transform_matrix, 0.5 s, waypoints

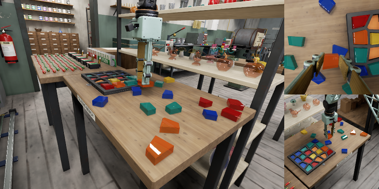R 786 -129 888, 0 0 -100, 26 97 0, 51. Camera 384 -637 1073, 58 72 -38, 80 -60 6
matrix: -0.966 0.258 0.001 0.786 0.258 0.966 -0.002 -0.129 -0.001 -0.002 -1.000 0.888; gripper: 0.051

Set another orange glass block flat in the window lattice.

matrix: -0.983 0.185 -0.001 0.789 0.185 0.983 -0.002 0.016 0.000 -0.002 -1.000 0.883; gripper: 0.044
